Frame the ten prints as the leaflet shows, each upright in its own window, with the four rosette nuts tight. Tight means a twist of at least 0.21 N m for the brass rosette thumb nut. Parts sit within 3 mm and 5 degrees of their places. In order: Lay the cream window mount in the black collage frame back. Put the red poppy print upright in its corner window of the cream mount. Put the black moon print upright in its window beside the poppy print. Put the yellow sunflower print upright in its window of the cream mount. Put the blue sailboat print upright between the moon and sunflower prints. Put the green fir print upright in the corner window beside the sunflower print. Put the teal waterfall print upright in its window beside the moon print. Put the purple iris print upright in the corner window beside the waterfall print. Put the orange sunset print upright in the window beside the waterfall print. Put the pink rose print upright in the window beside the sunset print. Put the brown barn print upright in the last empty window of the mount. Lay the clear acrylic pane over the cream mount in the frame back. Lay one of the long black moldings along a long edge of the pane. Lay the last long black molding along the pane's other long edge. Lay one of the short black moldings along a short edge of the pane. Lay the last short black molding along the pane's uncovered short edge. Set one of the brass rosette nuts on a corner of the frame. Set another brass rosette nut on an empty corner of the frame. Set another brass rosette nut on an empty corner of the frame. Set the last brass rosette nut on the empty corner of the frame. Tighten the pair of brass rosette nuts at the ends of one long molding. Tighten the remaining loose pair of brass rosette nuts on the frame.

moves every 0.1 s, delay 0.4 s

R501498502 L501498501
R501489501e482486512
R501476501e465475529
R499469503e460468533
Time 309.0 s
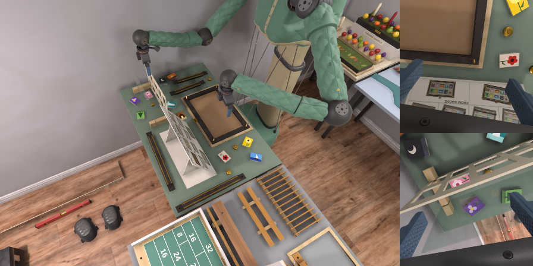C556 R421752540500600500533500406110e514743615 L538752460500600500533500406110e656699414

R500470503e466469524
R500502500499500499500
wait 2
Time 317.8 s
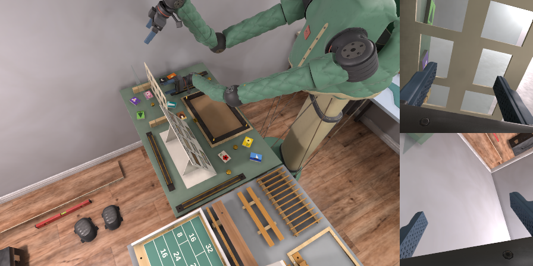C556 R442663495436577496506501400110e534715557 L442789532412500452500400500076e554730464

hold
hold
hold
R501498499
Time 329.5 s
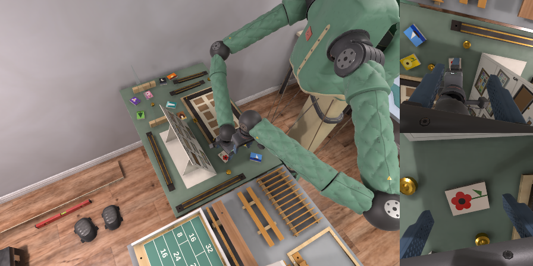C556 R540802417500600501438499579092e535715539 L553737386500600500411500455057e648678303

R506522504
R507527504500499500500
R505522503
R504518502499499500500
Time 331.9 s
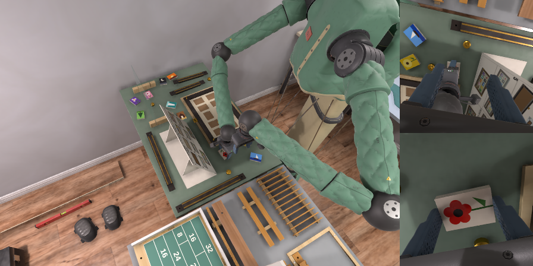C556 R541809422499600500448499586067e537720543 L553737386500600500411500455057e647679303

R495491541499545503500
R495495542499546503500
R495500542499545503500
R496506541499544503500
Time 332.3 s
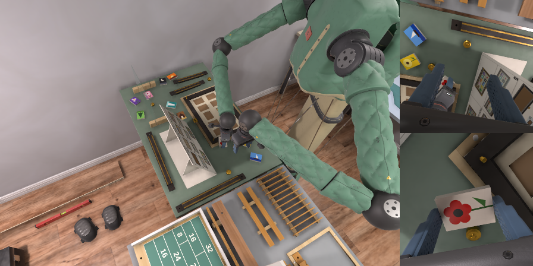C556 R539802439497600502508499600067e539724560 L553737386500600500411500455057e647679303

R497514535499536503500
R498521526499527502500
R499521514499515501500
R500516505
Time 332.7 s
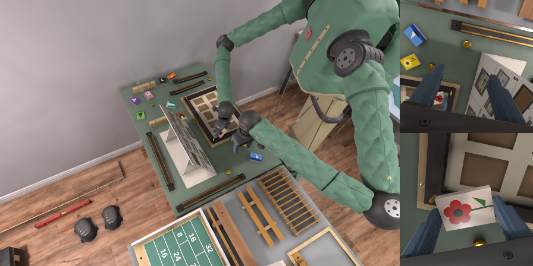C556 R537801456494600503568502574067e546731578 L553737386500600500411500455057e648678303

R500508500
hold
R501499501
hold
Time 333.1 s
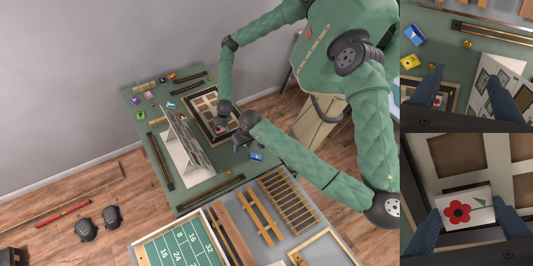C556 R536810465493600503588504547067e555739587 L553737386500600500411500455057e648678303

hold
hold
R501503501
R502506502
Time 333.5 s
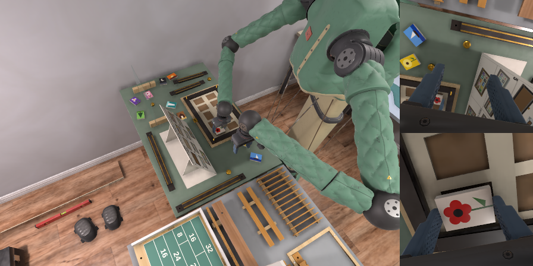C556 R535811465493600503588505547067e556740587 L553737386500600500411500455057e647678303

R504504501
R506500500
R504500500498500496500
R501502501496500492500
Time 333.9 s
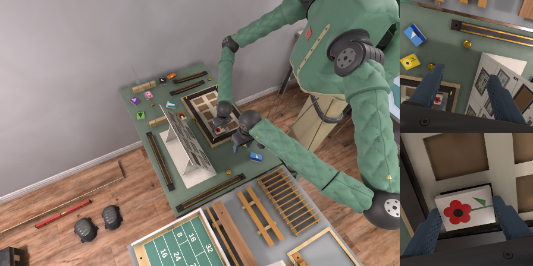C556 R536813465493600503588505547067e557740587 L553737386500600500411500455057e647679303

R499502502
R499501502499500498500
hold
hold
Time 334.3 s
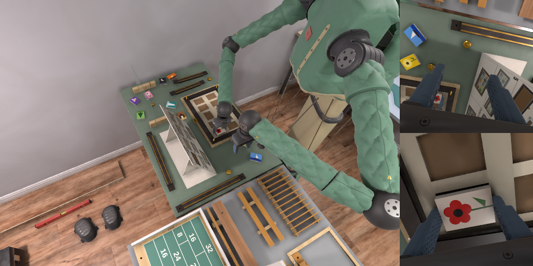C556 R537814465497600502588502547067e557741588 L553737386500600500411500455057e647678303

hold
R501498501500500500510
R500498501500500500507
hold
R501499501
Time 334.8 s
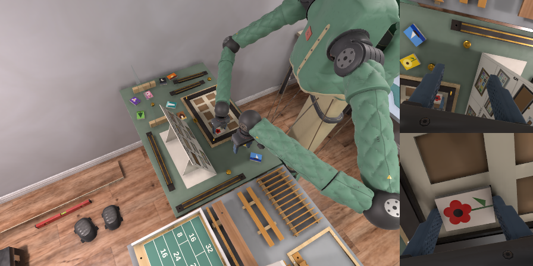C556 R536814465501600500588500547067e558741588 L553737386500600500411500455057e648678303

R501494501
R501486501
R496476507499505500500
R487469518500514500500
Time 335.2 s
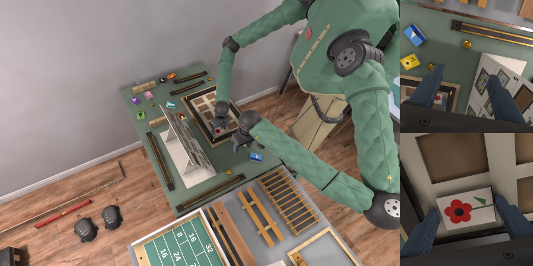C556 R536814465501600500588499547074e558741588 L553737386500600500411500455057e647679303

R474470531500524500488
R465481542500533500500
R460491549500539500500e511497528
R457493552500541500500
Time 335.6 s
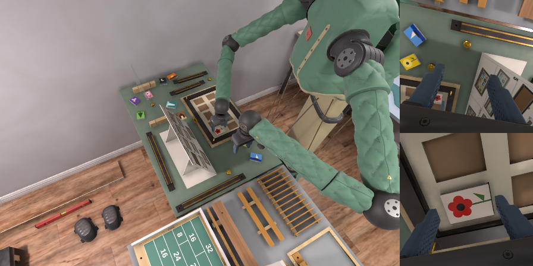C556 R535808467501600499591500542074e557739590 L553737386500600500411500455057e647678303

R456492551500541500500
R458494549500540500500
R457495550501541500500
R457495551501541500500
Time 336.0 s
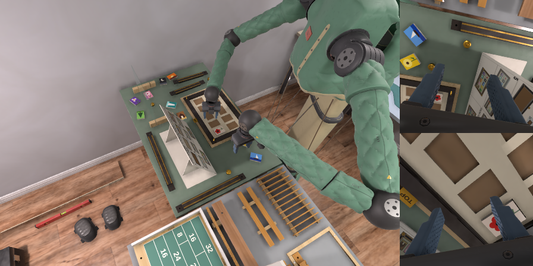C556 R519800484500600499600499494062e560737602 L553737386500600500411500455057e647679303

R457496551500541501500
R457497551500541501500
R457498551500540500500
R457499551500541500500e499498501
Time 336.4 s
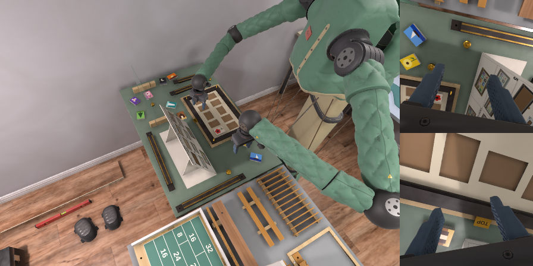C556 R498798508501600500575499433062e567737614 L553737386500600500411500455057e648678303

R457499550501540501500
R457500551501541501500
R458501550500540501500
R459502549500540501500
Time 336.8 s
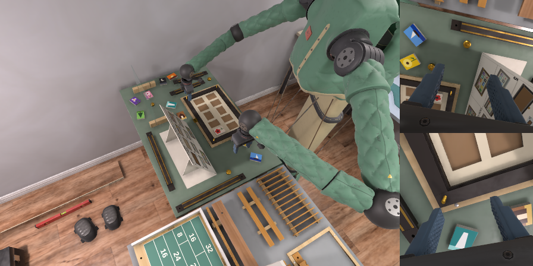C556 R482798526501600499531499405062e570737617 L553737386500600500411500455057e648678303

R458503549501540500500
R458504548501540500500e482494483
R457503549501540501500
R459504548500538501500
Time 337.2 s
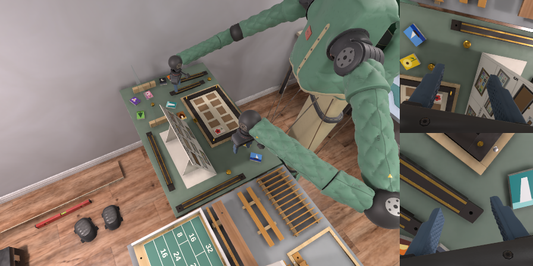C556 R461799550500600499464499407062e569737617 L553737386500600500411500455057e648678303

R465503541500533501500
R474502532501526501500
R485500518501516501500
R494499508
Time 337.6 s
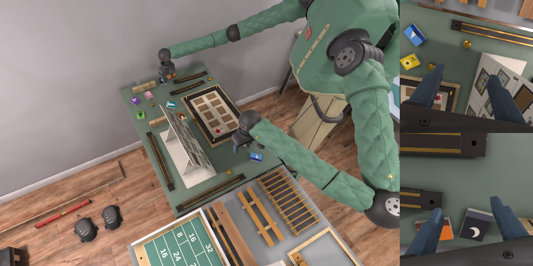C556 R442801570500600499419500442062e563734611 L553737386500600500411500455057e648678302

hold
hold
hold
R499511500500503500500
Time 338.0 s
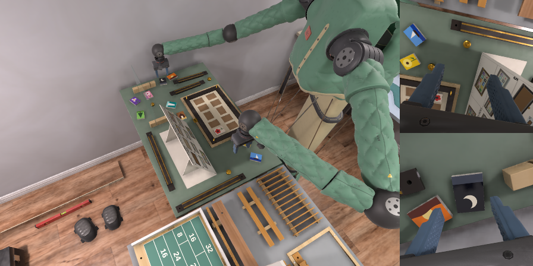C556 R435802580500600500406500465062e558732608 L553737386500600500411500455057e648677302

R498522500500506500500
R499526499500507500500
R500523500500506500500
R501519501
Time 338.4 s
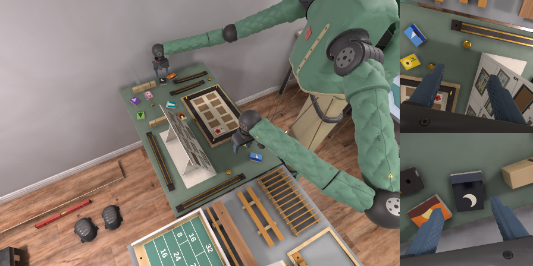C556 R435802580500600500406500465062e558732608 L553737386500600500411500455057e648677302

R501512500500501501483
R501505501
hold
R501498501
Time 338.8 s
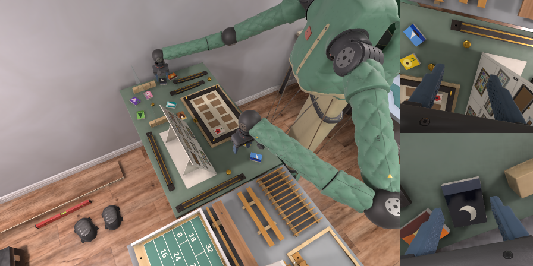C556 R434814579500600500403501474062e557734602 L553737386500600500411500455057e648677302

hold
hold
R501498501500500500495
hold
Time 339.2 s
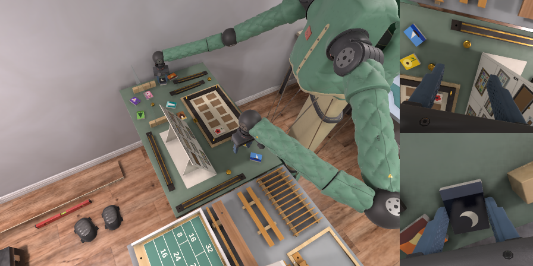C556 R434816579500600500403500474049e557734600 L553737386500600500411500455057e648677302

hold
R502490501
R505481497499499500500e497495503
R517477485499492500500e506501511
R530479471499484500500e514508512
R539483461499479500500e518512511 L502498501
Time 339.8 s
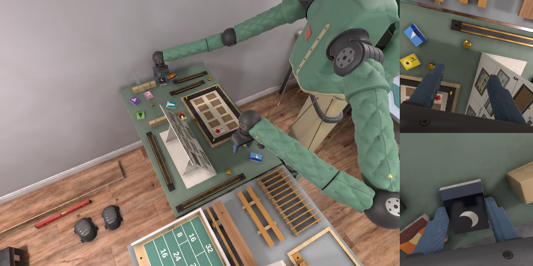C556 R433816579500600501403500474049e557734600 L553737386500600500411500455057e648677302

R542486456498477500500e517511509
R543490455498477500500
R542490456498477500500
R544490455499476500500
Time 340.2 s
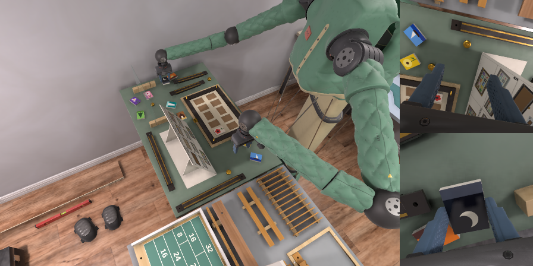C556 R442807571499600500408499460049e562736607 L553737386500600500411500455057e648677302

R543490455499477500500
R544491454498477500500e506505500
R543492455498476501500
R543495456499476501500
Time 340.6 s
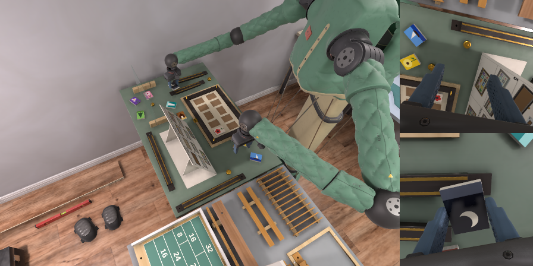C556 R459803552499600498427498432049e571741613 L553737386500600500411500455057e648677302

R544498454499476501500
R543500455499477501500
R543501456498477501500
R543502456498477501500
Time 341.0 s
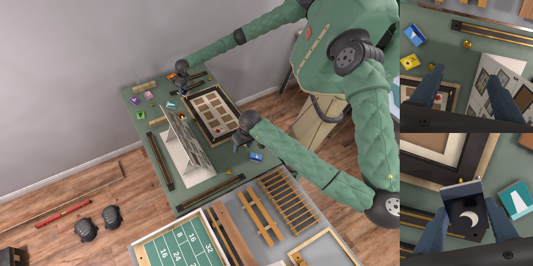C556 R477799533498600496454496411049e576743616 L553737386500600500411500455057e648678303

R544502455499477501500e496505486
R543502456499477501500
R542502457499477501500
R544503455499477502500
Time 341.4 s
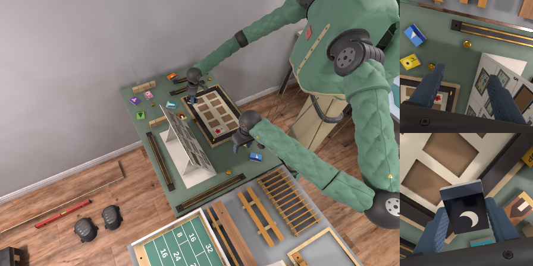C556 R498800511498600494491493401049e579747613 L553737386500600500411500455057e648678303

R542504456499477502500
R537511463499480502500
R530517471499485501500
R517519484499491500500
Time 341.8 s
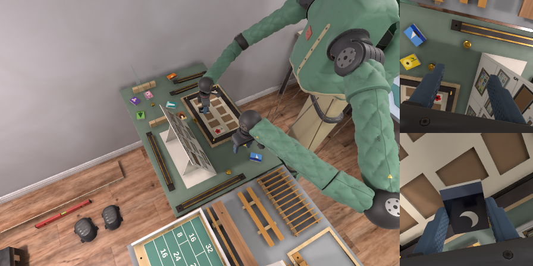C556 R514802494498600493521493403049e578749609 L553737386500600500411500455057e648678303

R506516496
R501509501
hold
hold
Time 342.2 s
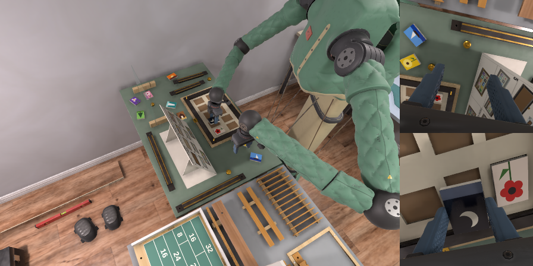C556 R528807480498600491546493411049e578753602 L553737386500600500411500455057e648678303

hold
R501502501
R502506502e497500497
R502505504
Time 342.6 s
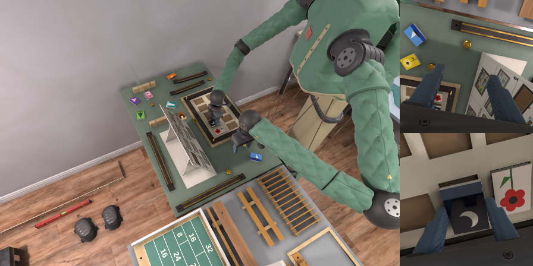C556 R528811479499600491547492412049e579754601 L553737386500600500411500455057e647678303

R502501506501500500500
R502500504505500499500
R501502501508500499500
R500502498506500499500
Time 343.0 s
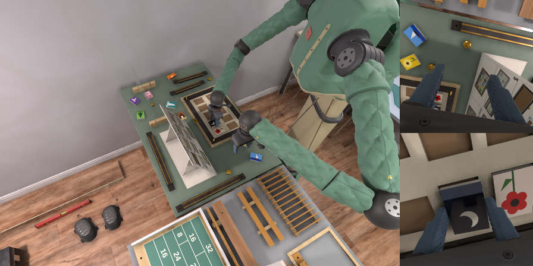C556 R529813479499600491547492412049e579754601 L553737386500600500411500455057e648678303

hold
R501499500
hold
hold
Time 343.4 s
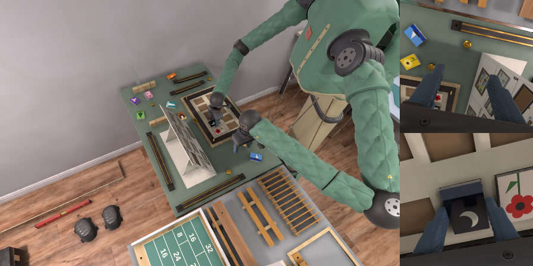C556 R529814480500600498547498412049e578754599 L553737386500600500411500455057e648678303

hold
R500499500500500500510
R500499500500500500507
hold
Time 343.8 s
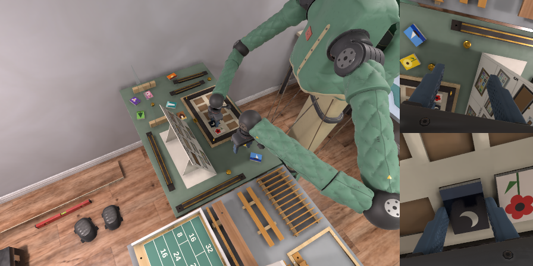C556 R529814480500600499547499412049e577754598 L553737386500600500411500455057e648678303

R501498501
R501497501
R501490501
R503480500500501500500
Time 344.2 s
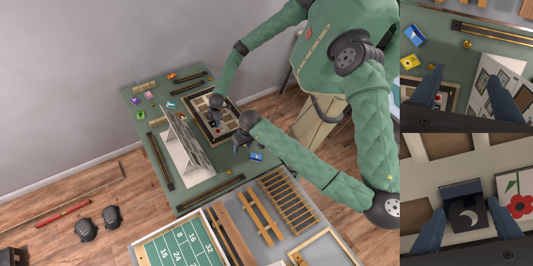C556 R529814480500600499547499412056e577754597 L553737386500600500411500455057e648678303

R511470494500506500500
R521465486500511500536
R535472476501518500500
R545481468501524500500e517522467
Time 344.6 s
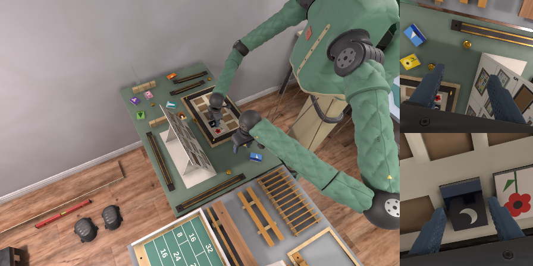C556 R529810479500600499547499411056e576753598 L553737386500600500411500455057e648678303

R550490465500526500500e524526463
R551493464500527500500e530528460
R551498465500527500500e535528458
R550502465500527500500e537526457
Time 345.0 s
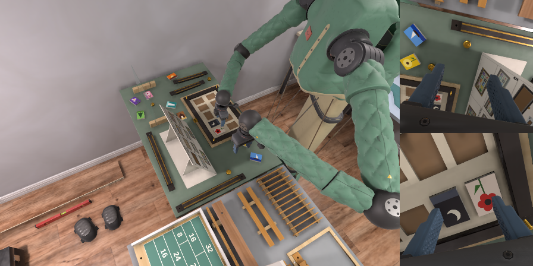C556 R539800472500600499528499404077e578757593 L553737386500600500411500455057e648678303

R548506467500526500500e539524459
R546508468500525500500e540521461
R535507476500519500500
R525505484500513500500
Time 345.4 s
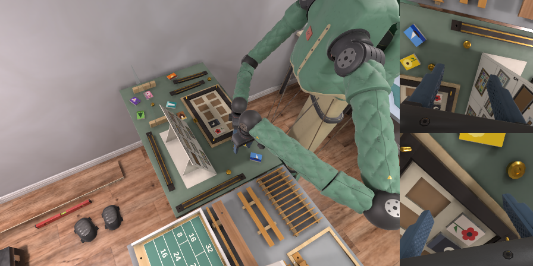C556 R560798457500600500489500401092e592768578 L553737386500600500411500455057e647678303

R513503493
R505501498500502500500
R500499501
R500498501
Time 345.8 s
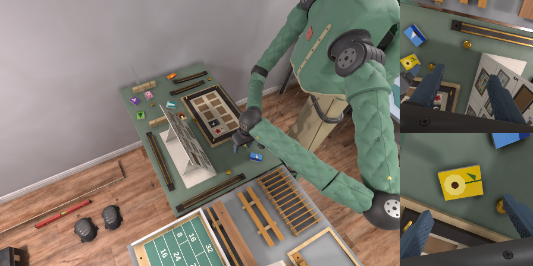C556 R577801444500600500458500409092e608777564 L553737386500600500411500455057e647679303

hold
hold
R503510502
R504522504500499500500
